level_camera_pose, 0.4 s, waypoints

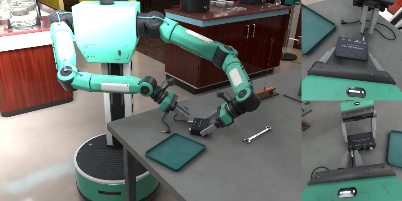R 150 625 1178, 80 57 -19, -23 0 -97, 19. L 222 647 1121, -72 67 20, 27 0 96, 100. Camera 1468, 0 43 90, 100 1 0
R537656544580557481477500403019 L555662530428567520527500596100

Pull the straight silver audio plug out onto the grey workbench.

R539660544580557481477500403019 L555662531427567518523500597075
